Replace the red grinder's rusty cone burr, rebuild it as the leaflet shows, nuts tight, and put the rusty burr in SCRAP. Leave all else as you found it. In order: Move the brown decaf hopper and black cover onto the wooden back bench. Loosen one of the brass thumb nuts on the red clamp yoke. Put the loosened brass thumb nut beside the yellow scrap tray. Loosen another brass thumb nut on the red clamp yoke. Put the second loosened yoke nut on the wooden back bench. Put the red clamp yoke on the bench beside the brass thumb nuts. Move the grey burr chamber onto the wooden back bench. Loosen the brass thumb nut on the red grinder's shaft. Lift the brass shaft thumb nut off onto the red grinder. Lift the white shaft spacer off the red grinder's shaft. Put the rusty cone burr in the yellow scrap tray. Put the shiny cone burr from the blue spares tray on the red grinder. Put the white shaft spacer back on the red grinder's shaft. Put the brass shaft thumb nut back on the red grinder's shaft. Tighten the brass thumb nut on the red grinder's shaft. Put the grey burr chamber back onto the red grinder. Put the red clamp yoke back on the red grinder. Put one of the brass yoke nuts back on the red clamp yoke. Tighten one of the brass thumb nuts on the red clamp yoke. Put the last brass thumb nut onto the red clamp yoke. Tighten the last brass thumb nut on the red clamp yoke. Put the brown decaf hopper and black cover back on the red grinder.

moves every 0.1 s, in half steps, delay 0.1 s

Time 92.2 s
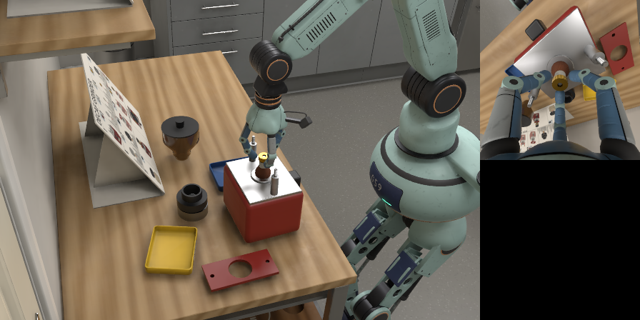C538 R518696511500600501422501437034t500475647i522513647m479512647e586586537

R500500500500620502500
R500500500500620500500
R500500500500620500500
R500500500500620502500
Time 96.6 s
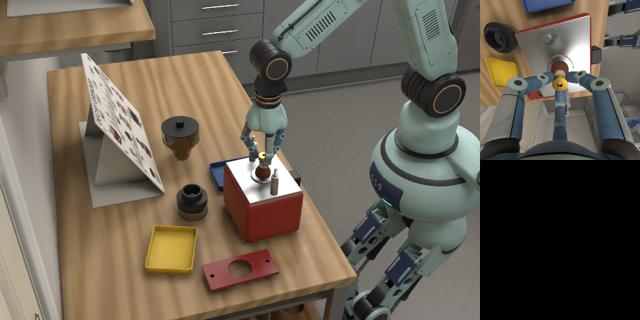C538 R518696511500600500590500457025t500480647i518510647m482511646e586586537

R500500500500620502500t500496500i504502500m497502500
R500500500500620500500
R500500500500620500500
R500500500500620500500
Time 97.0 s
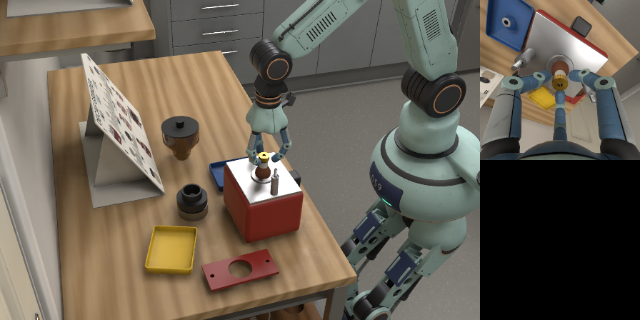C538 R518696511500600500524500403034t500475646i522512647m479513646e586586537

R500500500500622500500
R500500500500622502500
R500500500500618502500
R500500500498620502500
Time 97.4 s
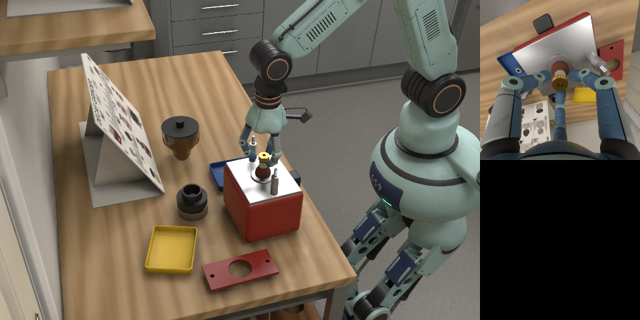C538 R518696511500600501438500421034t500475646i522512647m479513646e586586537

R500500500498620502500
R500500500500620500500
R500500500500618500500
R500500500498620502500
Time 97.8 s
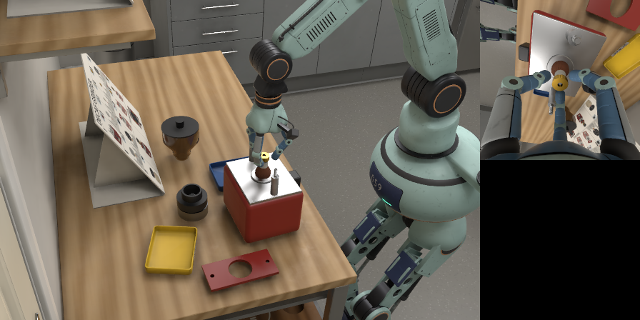C538 R518696511500600501400500499034t500475646i522512647m479513646e586586537

R500500500498620502500
R500500500500620500500
R500500500500620500500
R500500500500620502500
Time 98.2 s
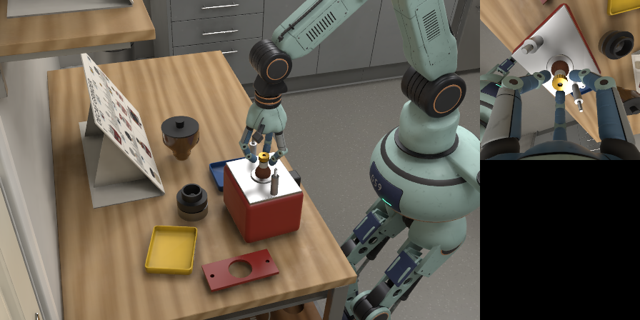C538 R518696511500600500437500577034t500475646i522512647m479513646e586586537

R500500500500620502500
R500500500500620502500
R500500500498620502500t500505500i495497500m503498500
R500500500498620502500
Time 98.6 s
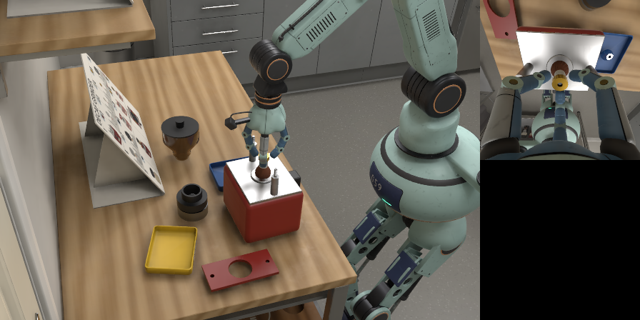C538 R518696511500600500522500598034t500475646i522512647m479513646e586586537

R500500500500612500500
R500500500500570500500t500505500i495497499m503498500
R500500500500526500500t500505500i495497499m503498500
Rt500505500i499500500m503498500
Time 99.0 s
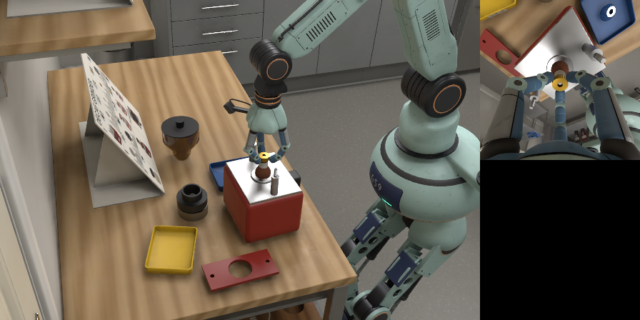C538 R518696511500600500576500565024t500481647i517509647m482511646e586586537

Rt500501499i499500499m500499500
R502500500500490500500t500505498i493497497m505497498
R502500500500450500500t500509496i488493494m509494495
R500500500500406500500t500509496i489494495m509495495
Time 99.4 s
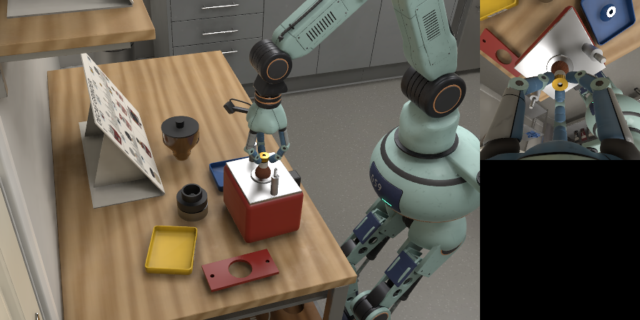C538 R518696511500600500572500570022t500481647i516509647m483509646e586586537

R500500500502384498500t500510495i489493494m510495495
R502500500502378498500t500510495i488492494m511495495
R502500500500380498500t500511495i487491493m513494494
R500498500500380500500
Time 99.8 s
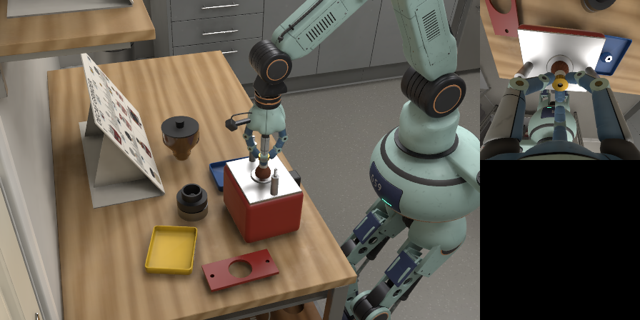C538 R518696511500600501495499600020t500483646i516509646m484510646e586586537

R500498502500380500500
R500500500500378498500
R500500500500380498500
R500498500500380498500
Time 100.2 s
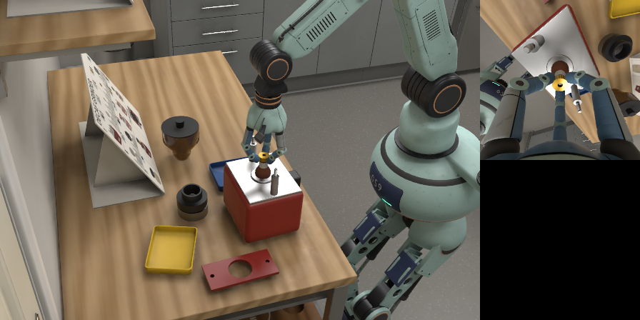C538 R518696511500600500419500558020t500483646i516509646m484510646e586586537

R500498500500380500500
R500500500500380500500
R500500500500380500500
R500500500502380498500
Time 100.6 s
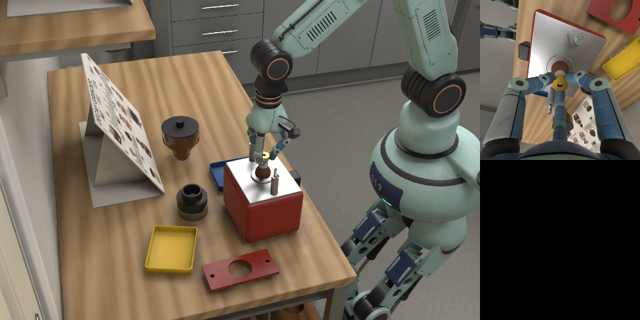C538 R518696511500600500404500472020t500482646i516509646m484509646e586586537

R500498500502380498500
R500498500500380500500
R500500500500380500500
R500500500502380500500
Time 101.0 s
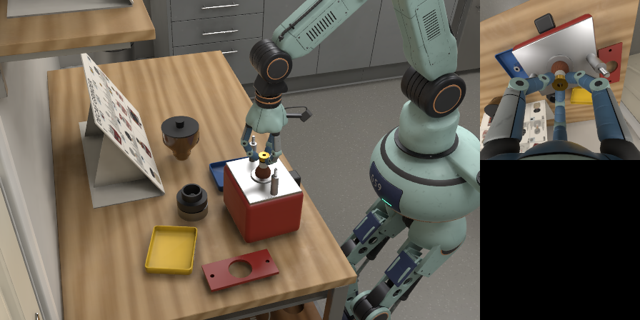C538 R518696511500600500461500408020t500482646i516509646m484509646e586586537

R500498500502378498500
R500498500500380498500
R500500500500380500500
R500500498500380500500t500508497i490493495m509495496
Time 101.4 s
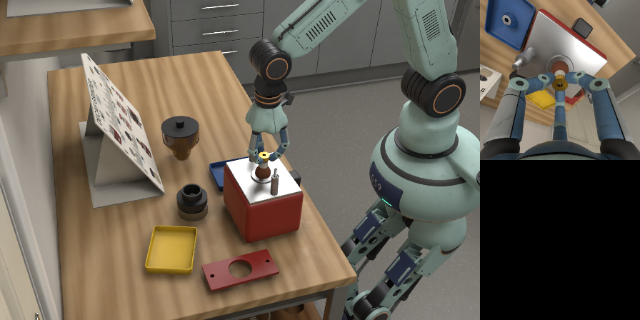C538 R518696511500600500548500412020t500482646i516509646m484509646e586586537

R500498498502378500500t500503499i497498499m503498499
R500500500500396500500t500499500i501501500m499501500
R500500500500480500500t500497500i503502500m497502500
R500500500500570500500t500495500i504502500m496503500
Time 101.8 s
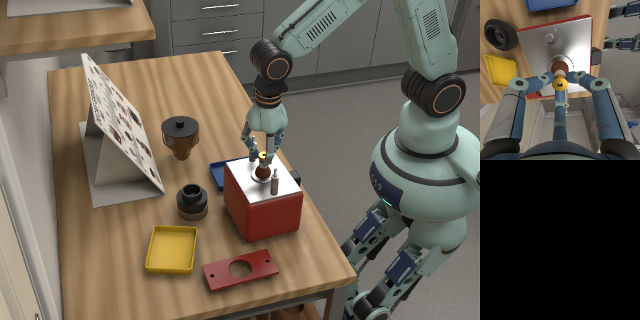C538 R518696511500600500595500470023t500481647i517510647m483510646e586586537

R500500500500612500500t500494500i505503500m495503500
R500500500500620500500m497502501
R500500500500620502500t500498500
R500500500500620502500
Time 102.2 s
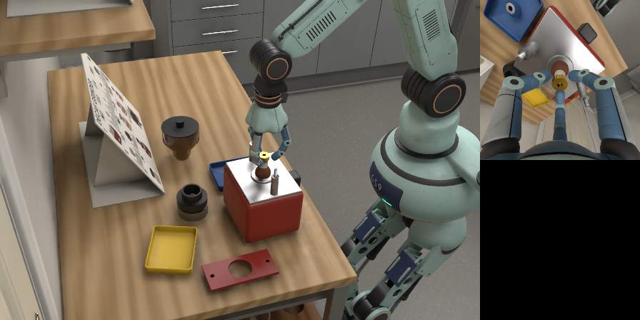C538 R518696511500600500544500410034t500475647i521512647m478513647e586586537

R500500500498620500500
R500500500498620500500
R500500500500620500500
R500500500500620502500
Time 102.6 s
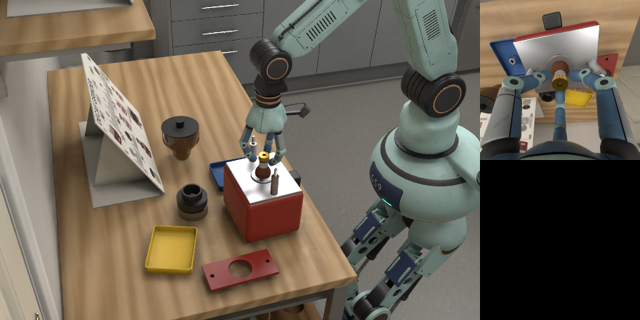C538 R518696511500600500457500410035t500475647i522513647m478513647e586586537

R500500500500620502500
R500500500500620500500
R500500500498620500500
R500500500498620502500
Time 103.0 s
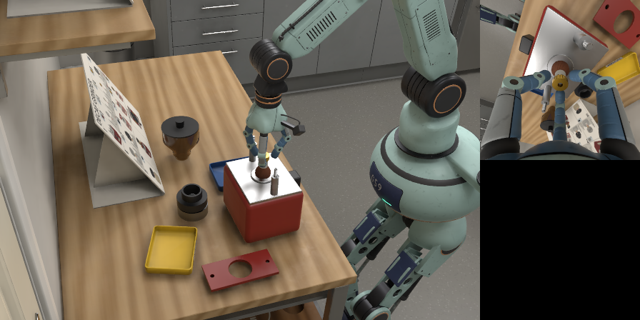C538 R518696511500600500403500477035t500475647i522513647m478513647e586586537

R500500500500620502500
R500500500500620500500
R500500500500620500500
R500500500500620502500
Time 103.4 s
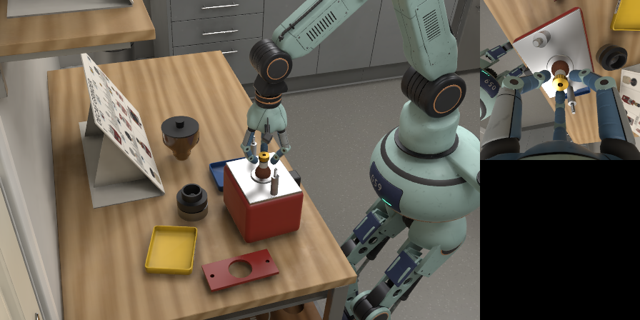C538 R518696511500600500421500562035t500475647i522513647m478513647e586586537

R500500500500620502500
R500500500498620502500
R500500500498620502500
R500500500500622500500t500506500i495497500m505497500
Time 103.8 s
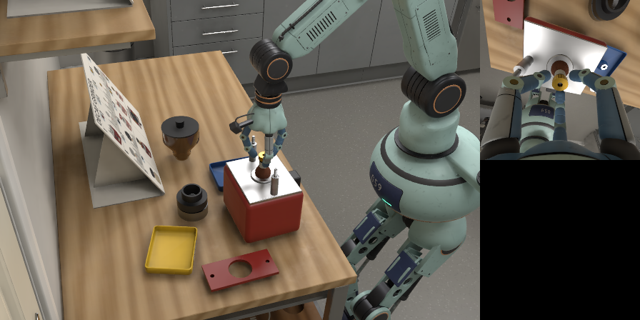C538 R518696511500600500499500600035t500475647i522513647m478513647e586586537

R500500500500620500500
R500500500500610502500t500506500m505497500
R500500500500570502500t500506500i495497500m505497500
R500500500500524500500t500501500i495497500m505497500
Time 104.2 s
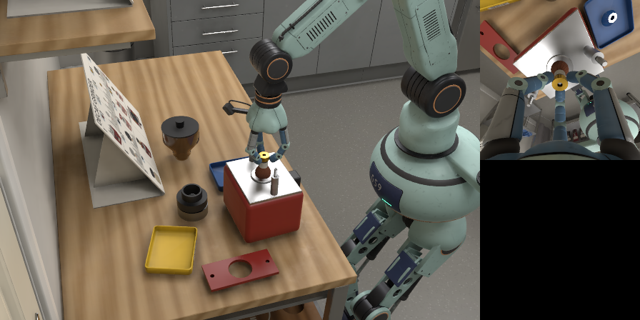C538 R518696511500600500573500568024t500480647i518510647m483510647e586586537

Rt500500499i497499499m501499499
R500500500500500500500t500506497i494497497m506496496
Rt500511495i490494494m511493493
R500500500500492500500t500514494i486492492m515491491
R500500500500450500500m515491492
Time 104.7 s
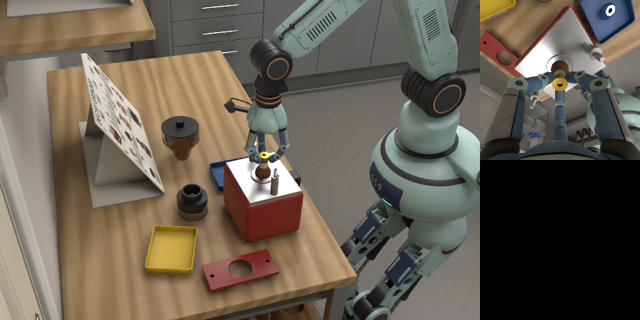C538 R518696511500600500576500565021t500482647i516509647m484509647e586586537

R500498500500406498500t500512495
R500498500500384498500
R500498500500380500500
R500498500500380500500
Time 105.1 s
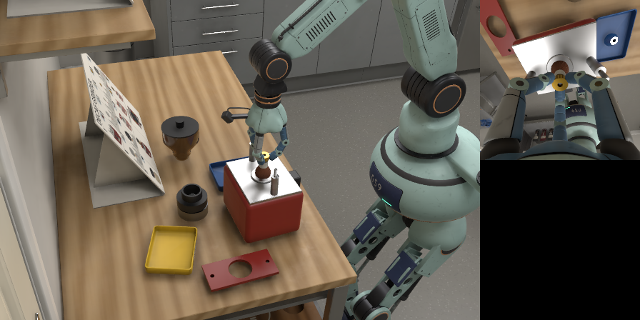C538 R518696511500600500528500596020t500482647i515509646m484509647e586586537

R500498500502380500500
R500498500502382498500
R500498500500380498500
R500498500500378498500
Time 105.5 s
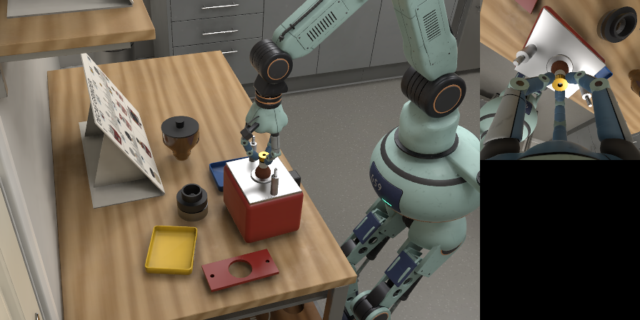C538 R518696511500600501443499582020t500482647i515509646m484509647e586586537

R500496500500380500500
R500496500500380500500
R500496500500380498500
R500496500500382498500
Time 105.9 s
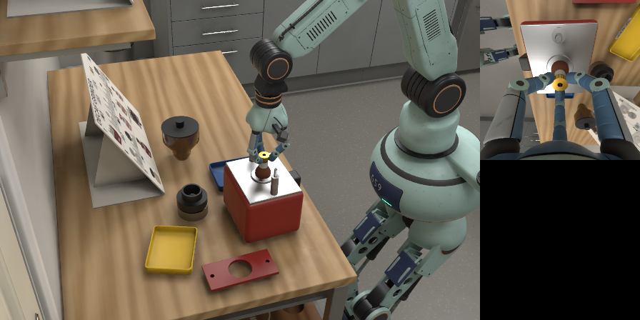C538 R518696511500600500400500506020t500482647i515509646m484509647e586586537

R500496500500380500500
R500496500500380500500
R500496500502380500500
R500498500502380500500
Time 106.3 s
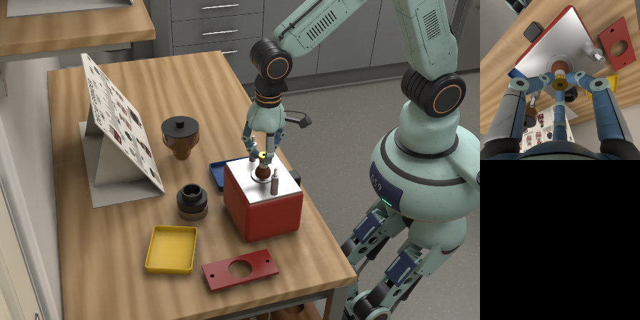C538 R518695511500600500433500426020t500482647i516509646m484509647e586586537

R500500500500382498500
R500500500500380498500
R500500500502382500500
R500500500502380500500
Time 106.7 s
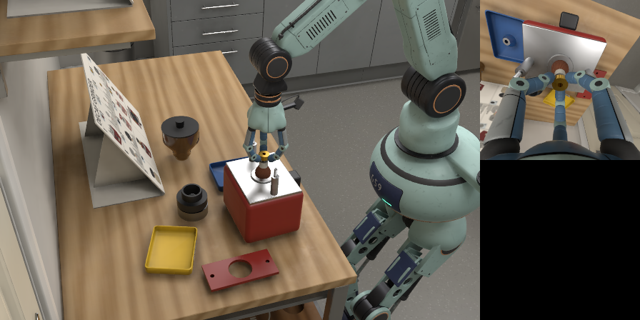C538 R518695511500600500516500401020t500482647i516509646m485509647e586586537

R500498500500388498500
R500498500500430498500
R500500500500476500500
hold
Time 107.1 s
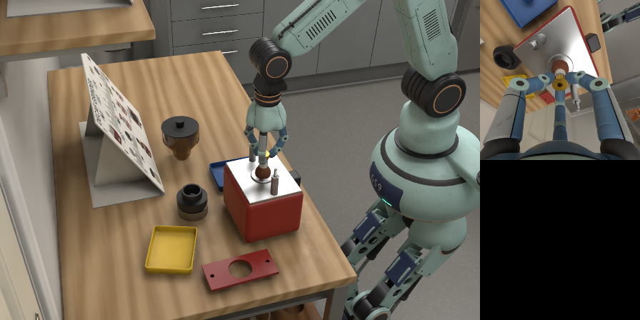C538 R518695511500600500578500438020t500482647i516509646m485509647e586586537

hold
R500484500
R502468504500504500500
R508470516500522500500
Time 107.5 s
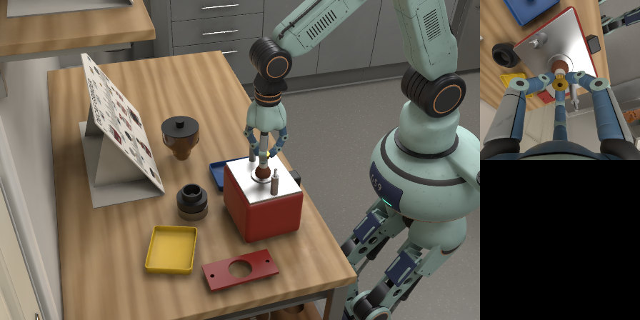C538 R518694511500600500579500439020t500482647i516509646m485509647e587586538

R514482530500544500500
R518504546500566500500
R520524558500580500500
R520546556500576500500
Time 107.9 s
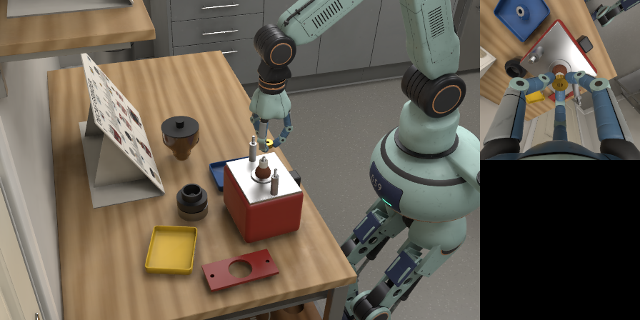C538 R520690517500600500558500418020t500482647i516509646m485509647e592583540

R516562544500560500500
R512566528502536500500
R508558516
R504542508
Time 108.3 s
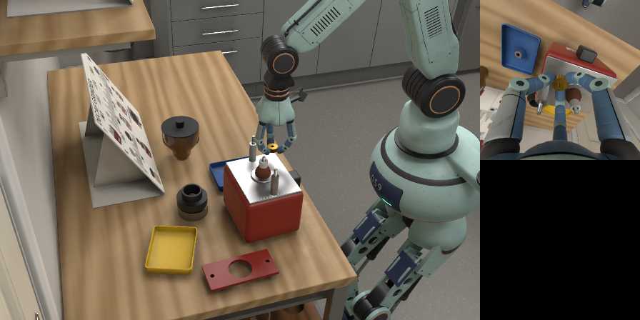C538 R524702527500600500516500401020t500482647i516509646m485509647e589584542

R502524502
R500510500
hold
hold
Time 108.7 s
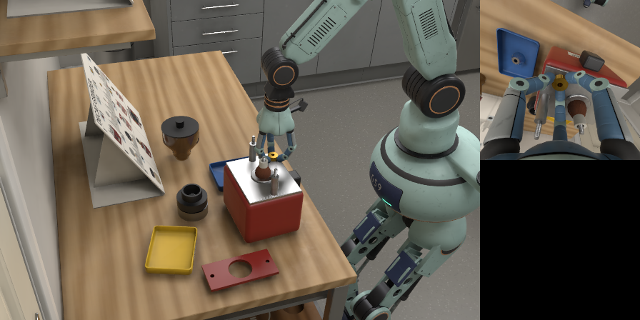C538 R525708528500600501516501401020t500482647i516509646m485509646e586586541

R500500500t500506498i493495497m507496497
R500498500t500499500i499500500m500499500
Rt500498500i502501500m498501500
Rt500496500i503502500m496502500
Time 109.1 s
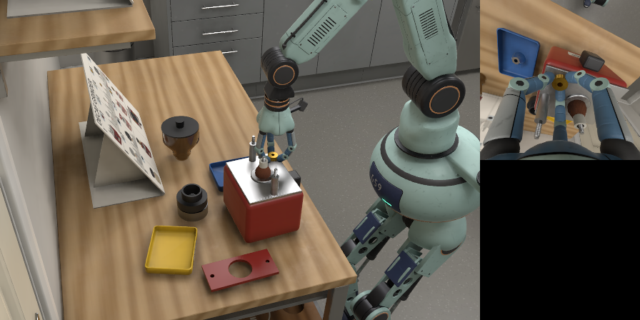C538 R524708528500600501516501401022t500481647i517509647m484510647e586586541

Rt500493499i506504499m494504499
Ri506504500
Ri504502500m496502500
R500496500t500501500i499500500m500500501
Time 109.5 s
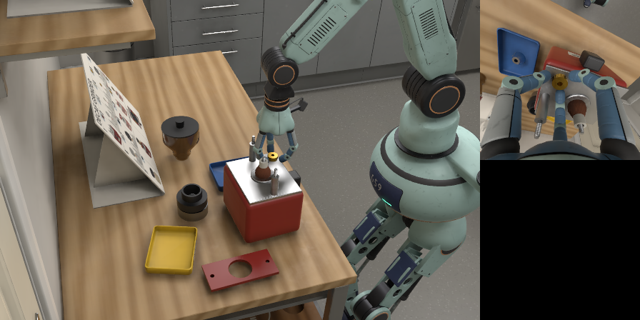C538 R524708528500600501516501401035t500474646i522513646m479513646e586586541

R500480500i498499500
R498462496498502500500m502499500
R490448484500510500500
R478444468500518500500
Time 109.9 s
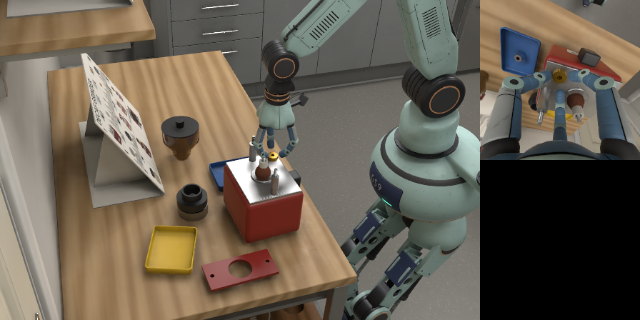C538 R524703527500600500514500401033t500476646i521512646m479512647e588584542

R472446448500522500500
R472454436500524500500
R480472440500520500500
R492492454498514500500
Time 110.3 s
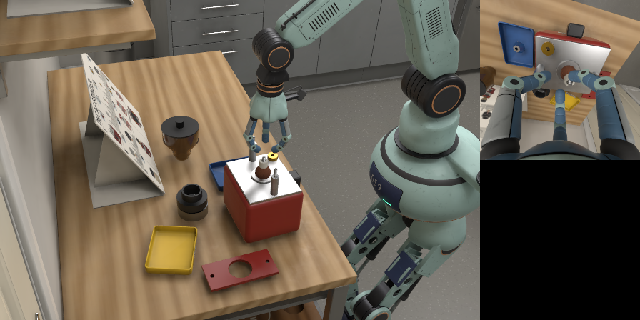C538 R519692516500600501498501400032t500476646i521512646m479512647e590584540

R498500474
R500500492500502500500
R500500500
hold
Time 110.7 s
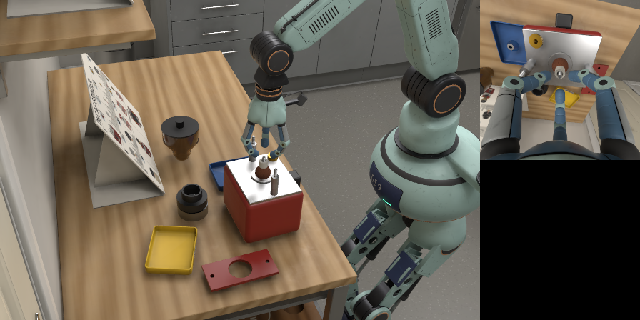C538 R518691511500600501493501400032t500476646i521512646m479512647e588585538

R500504500
R500522500
R500542500t500505500i496498500m504497500
R498544500
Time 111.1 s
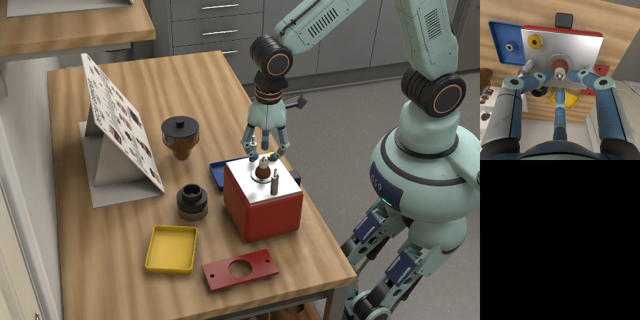C538 R518695511500600501493501400032t500476646i521512646m479512647e587585538

R498532500t500505500i496498500m504497500
R500516502t500505500i496498500m505497500
R502506500t500505500i496498500m505498500
R502500500t500505500i496497500m505498500
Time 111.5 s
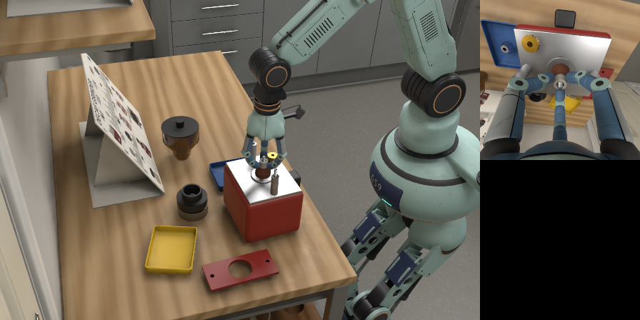C538 R518700511500600501493501400020t500482647i516510647m484509647e584587536

Rt500501500i499499500m501499500
R500498500t500504498i495497497m506496497
R500482500t500508496i489494494m511493493
R500462500t500511494i486492492m515492491
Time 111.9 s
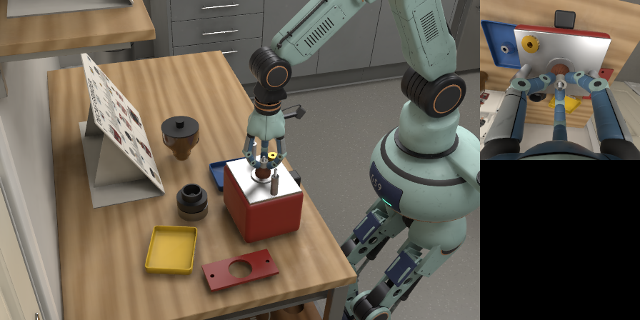C538 R518700511500600501493501400017t500484647i515509647m486508647e584587537

R502452500t500509495i489494494m512494493
R506456498t500507497i492495496m509495496
R520476488498504500500m509495495
R540502478500510500500
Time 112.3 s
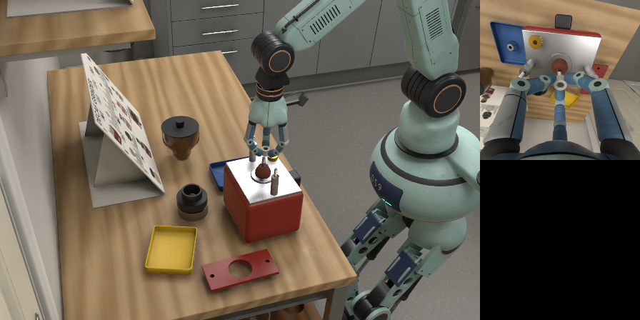C538 R519691511499600500493500400016t500485646i514509646m486507646e589585538

R558536472500526500500
R564564470500540500500
R552572476498538498500
R534564486498528498500t500509495i490493494m511494494
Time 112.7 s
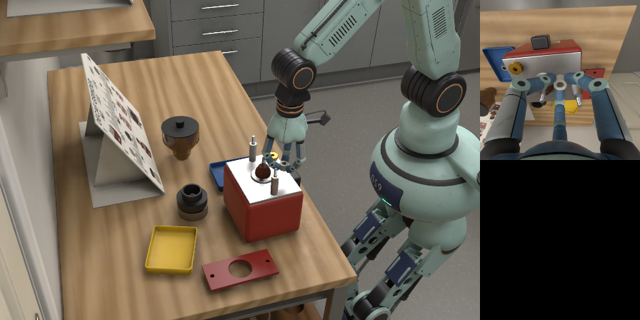C538 R531700505500600501472500404016t500484646i514508646m486507646e592584537

R516544494500514500500t500510495i489493493m513494493
R506526498500504500500i488492493m513493493
R502512500t500508496i490494495m511494494
Rt500507497i492495496m509495495
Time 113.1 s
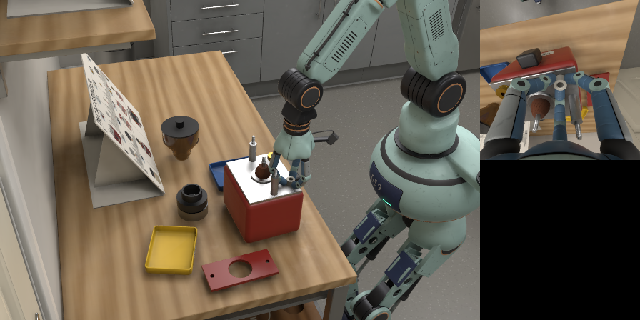C538 R534709504500600500463500407015t500485646i514508646m486507646e589585535

hold
Rm509495496
Rt500505498i494496497m507497497
Rt500502499i498499499m502499499
Rt500499500i501501500m499500500
Rt500497500i503502500m497501500
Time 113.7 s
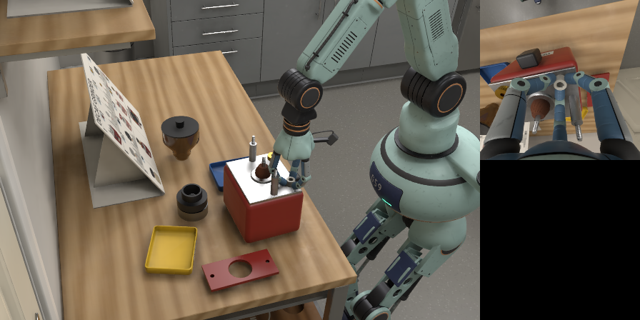C538 R534708504500600500463500407016t500484646i515509646m486508646e589586534

R500500500t500495500i504502500m496502500
Rt500493500i506503500m494504500
Ri504502500
hold
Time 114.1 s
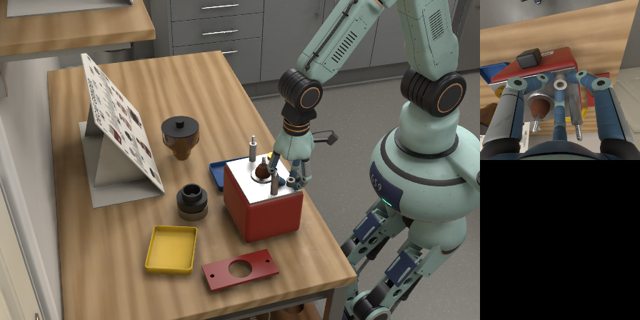C538 R534708504500600500463500407025t500479646i518511646m482509646e589585534

R500496500t500499500
R500480500
R496462502t500494500i506503500m494504500
R484452506500490500500t500493500
